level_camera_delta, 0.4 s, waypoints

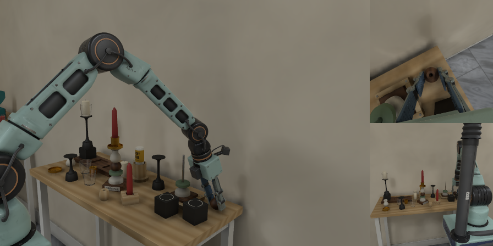R 118 490 981, 30 93 20, 58 -1 -81, 41. Base. Camera 517, 1 22 98, 100 -3 0

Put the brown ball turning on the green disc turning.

R500447500500500500490 B500500500
